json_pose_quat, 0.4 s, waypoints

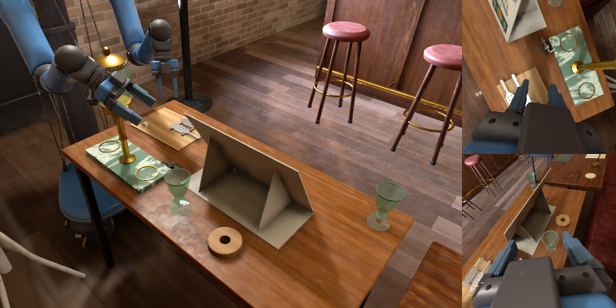R 760 -210 1070, 71 41 -58, 50 -87 0, 94. L 574 35 960, 30 -21 -93, -58 -82 0, 42. Base. Camera 1486 -713 1551, -51 62 -59, 77 64 2
{"right": {"position": [0.760, -0.210, 1.070], "rotation": [0.121, -0.857, -0.229, -0.445], "gripper": 0.094}, "left": {"position": [0.574, 0.035, 0.960], "rotation": [0.056, 0.936, -0.298, 0.178], "gripper": 0.042}, "base": [0.000, 0.000, 0.000]}

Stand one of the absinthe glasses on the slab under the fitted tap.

{"right": {"position": [0.760, -0.209, 0.970]}, "left": {"position": [0.574, 0.035, 0.861]}}
